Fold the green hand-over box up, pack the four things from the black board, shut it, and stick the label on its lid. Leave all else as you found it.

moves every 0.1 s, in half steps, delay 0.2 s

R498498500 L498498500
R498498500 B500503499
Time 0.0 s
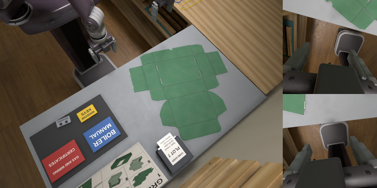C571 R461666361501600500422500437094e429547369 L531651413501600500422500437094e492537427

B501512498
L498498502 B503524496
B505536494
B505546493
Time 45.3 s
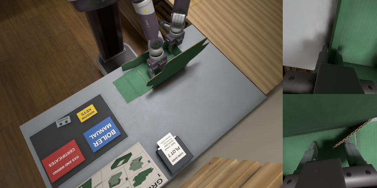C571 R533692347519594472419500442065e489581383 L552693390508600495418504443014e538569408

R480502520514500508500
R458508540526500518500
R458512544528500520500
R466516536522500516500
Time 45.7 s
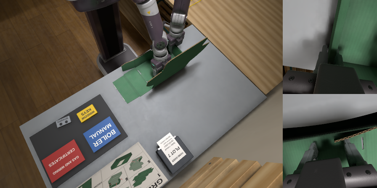C571 R532693349515596478419500442065e491579381 L552693389508600495418504443014e538569408

R480524520514500508500 L498508502
R492528508 L496504502506502496514
R498516502 L498502502506502496507
R496514502 L500498498
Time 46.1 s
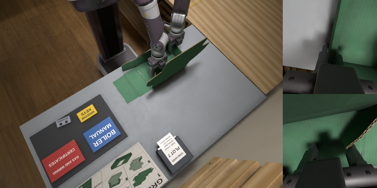C571 R527697355506599491419500442064e491581379 L552693390508600495418504443015e538569408

hold
L504496496
L514496482
L522498468
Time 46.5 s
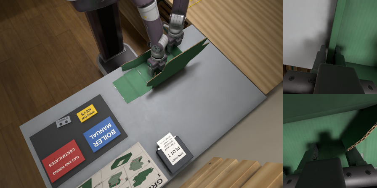C571 R527697355506599492419500442064e491582379 L551694390509600497418506444021e537570407

L526500462
L526500460
L526498460
L524498464498500498490
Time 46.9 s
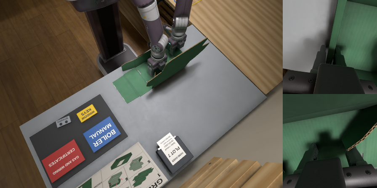C571 R527697355506599492418500442065e491582379 L555694385509600498418507444021e539571406

L516498476498500498490
L506498490500500498492
L502498494500500498493
L502498496500498498493
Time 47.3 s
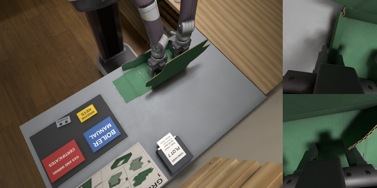C571 R527697355507599491418500443065e491582379 L559694378509600497417506444015e540574406

L502500496
L502504496
L502506496
L502510496
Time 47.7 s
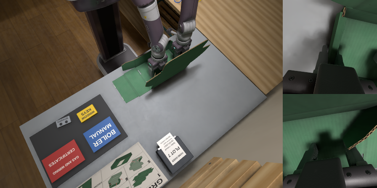C571 R527697355507599491418500443065e491582379 L559694378508600496417504445014e541574406

hold
hold
R494510506
R490504506500498502471
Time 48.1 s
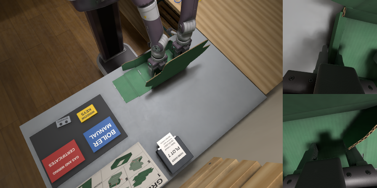C571 R527697355507599491418500443065e491582379 L559694378508600496417504445014e541574406

R468488514500502502500
R442472518500506502460
R420472499500504500464
R398486481502496502500
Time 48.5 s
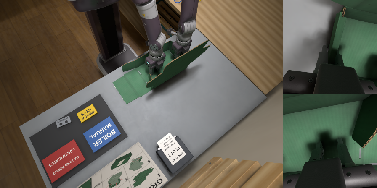C571 R523695356506599491417500444021e491580380 L559694377508600495417504444014e541574406

R388496463504468506500
R386498451506438508500
R386498447508424510500
R388500455506420512514
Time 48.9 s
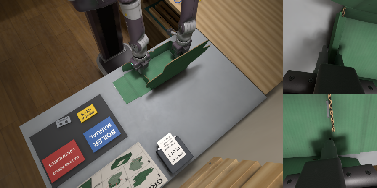C571 R499692350505600494432499427000e478570370 L559694377508600495417504444014e541574406

R400502487504420508509
R414502523504422506517
R430504552502428504500
R444504568500432502500
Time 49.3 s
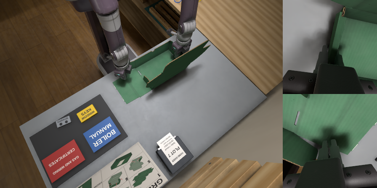C571 R478693346501600500484500401013e466569362 L559694377508600495417504444014e541574406

R452504572500436502504e478498538 Le496510494
R456504572500440500500e462504562 Le494510496
R458504570500444500500e458506572 Le494512494
R504502564500456502500e502504560
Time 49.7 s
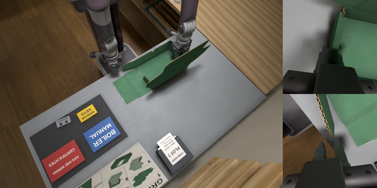C571 R466694361501600499532499405024e461568369 L559694377508600495417504444014e541574406

R566504558500472502500
R586504539500486502500
R570504510502492500500
R538502478
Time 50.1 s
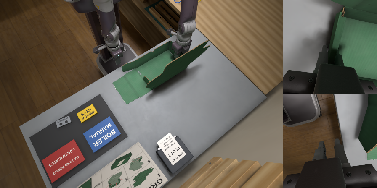C571 R475695372500600498553499415024e467569381 L559694377508600495417504444014e540574406

R514502452502498498524
R512502446
R524500454
R536498462500502500516 L502510504
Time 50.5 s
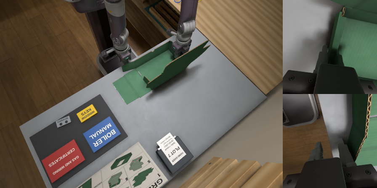C571 R481695364500600500556500417048e475569371 L559694377508600495417504444014e540574406

R550500472
R564500484
R570498500
R564498514498500500491
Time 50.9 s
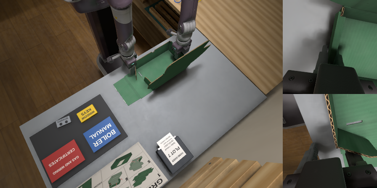C571 R491695359500600500555500417064e481570369 L560694377508600495418504443014e541574406

R548500520
R534498520500500498486
R524498522
R520500524500500498484
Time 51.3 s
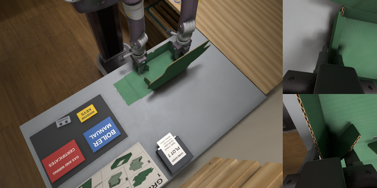C571 R502695362500600499555500416042e486571375 L560694377508600495418504443014e540574406

R518500524500500500500
R516498524500498500487
R510498520
R508500520
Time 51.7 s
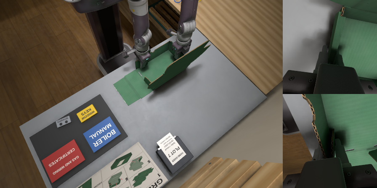C571 R506695367500600499555499416018e489571379 L560694377508600495417504444014e541574406

hold
R504500504504498500527
R502500492
R490500480504498502532
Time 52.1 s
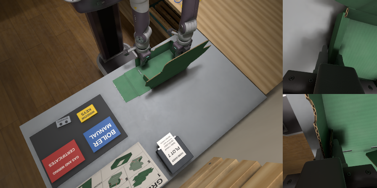C571 R507695369501600498555497416032e490571380 L560694377508600495417503444014e541574407

R474498468
R460500464
R446500468
R438498472500502500500
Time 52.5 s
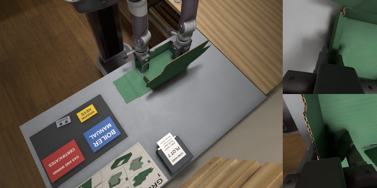C571 R502695363500600499555499417064e486571375 L560694377508600495417504444014e541574407

R438492460500510500500
R446488448502522500472
R462488454508532496500
R476490466514538490500
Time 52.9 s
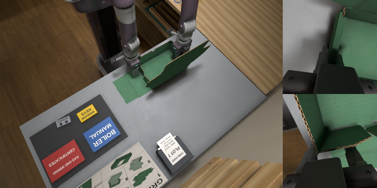C571 R490694354501600500548500412050e477569366 L560694377508600495417504444014e541574406

R484492472516542486473e458500460 Le494512492
R482490468520552484500
R478488460522562482492
R476486454524566478500
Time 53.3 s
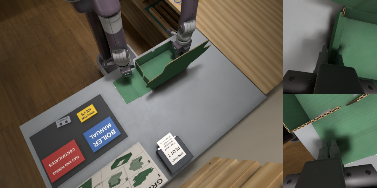C571 R485692347512599511518508402008e467569357 L560694377508600495417504444014e541574406

R476486452526566478500
R478486452526566478500
R478484452526566478500
R476484452526568478500
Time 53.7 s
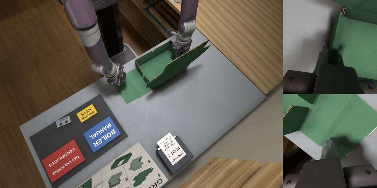C571 R481689336534592518472528408000e452571349 L560694377508600495417504444014e541574406

R476484448526568478500
R476484448526566478500
R476484450524562480500
R484490468516540486500
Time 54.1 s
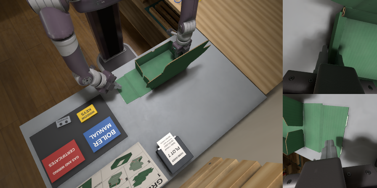C571 R475685325556582512439551439000e438575344 L560694377508600495417504444014e541574406

R494496490506516494500
hold
hold
hold
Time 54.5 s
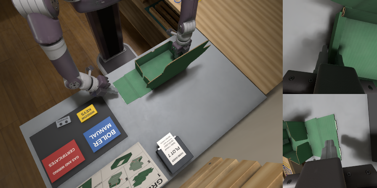C571 R473684321563577507433559456000e434576343 L559694377508600495417504444014e541574406

hold
R502500500
hold
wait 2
R498518494 L500510506498500506500
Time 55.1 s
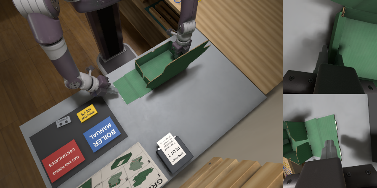C571 R473684320563577507433559455000e434576343 L559694377508600495417504444014e541574406

R496538486 L502510506492498516500
R496548484500498500500 L504510508490498522500
R498544488 L504508508488500524500
R512526504 L504508508492500516500
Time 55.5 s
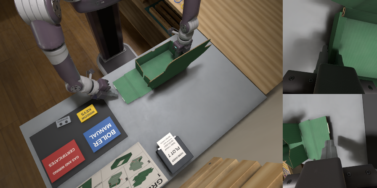C571 R473691318563577508433559455000e433584341 L560694377499599489417493444013e545574409

R526508518
R534498524
R534498524 L500508508504498500500
R522498516 L498510508508498492500
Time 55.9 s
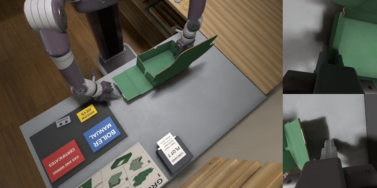C571 R477695320563577508433559454000e437586341 L560694377492598484418485445013e548574411

R510492508500500500521 L498510508514498484500
R514464510 L496510506514500482500
R526434518500500500540 L494510504512500484500
R542426530500498500537 L496510504508500490500
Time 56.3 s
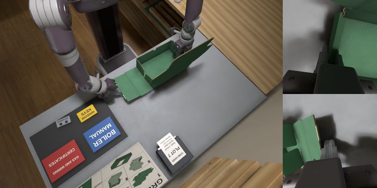C571 R481692322563577507433559455021e440583343 L560694377503600492417497444013e544574408

R552434538
R562450544500500500500
R568464546
R570478546
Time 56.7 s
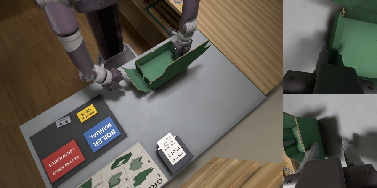C571 R491678330563578507433558454058e447569349 L560694377506600494417501444013e542574407

R568490546500498500500
R560500542500498504500
R548506536500496508500
R528504522
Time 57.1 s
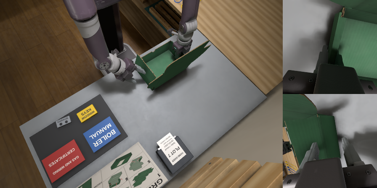C571 R505676339561579507432557454058e459565355 L560694377506600494417501444013e542574407

hold
hold
R502500502
hold
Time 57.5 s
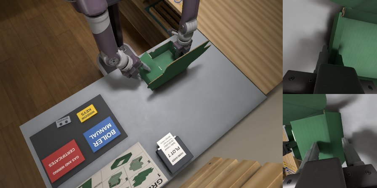C571 R509676342560580508431556453058e462565357 L560694377506600494417501444013e542574407

R504500502498500502500
R514506506492498514500
R526512512488494528493
R526516512486494534500 L500512506
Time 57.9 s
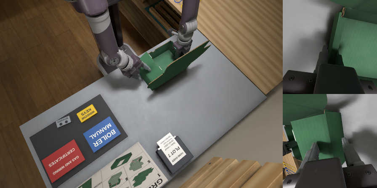C571 R510677342556583506429552452058e464565359 L560694377506600494417501444013e542574407

R516520508486496536486
R506522504488496534500
R498524500488498532500
R496526498490498528493
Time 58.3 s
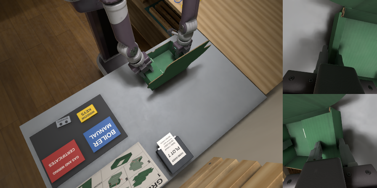C571 R514681344534594500422528445042e474564366 L560694377506600494417501444013e542574407

R498526498490500526500
R498530498492500526497
R496532494492500524500
R496540494494500522500
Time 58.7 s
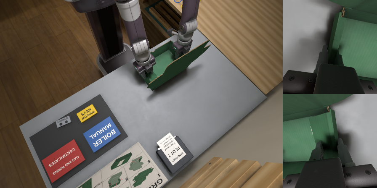C571 R513685344515599494418509443033e481567369 L560694377506600494417501444013e542574407

R494540496496500516497
R496542498498500512490
R496532498498500508500
R498526500498500506484
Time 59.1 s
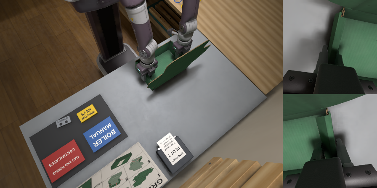C571 R512691343503600491418497443026e485574370 L560694377506600494417501444013e542574407

R498518500498498506500
R502500500500500500490 L502500500500500500500
R504500502500500500492
R504500500498500504493
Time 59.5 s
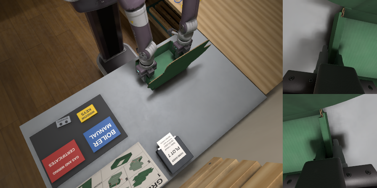C571 R512692342504600492418499443014e484574369 L560694377505600493417501444013e542574407

R500500502498500504493
R500500502498500504493
hold
R500492492 L496492490
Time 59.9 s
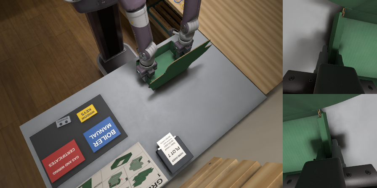C571 R512692342504600492418499443013e484574369 L561694377505600493417500444013e543574407

R502478474 L496480472
R506478446498498502500 L498478446
R506490422 L500490422500498498500
R504510432 L498510432
R504524462 L498524462
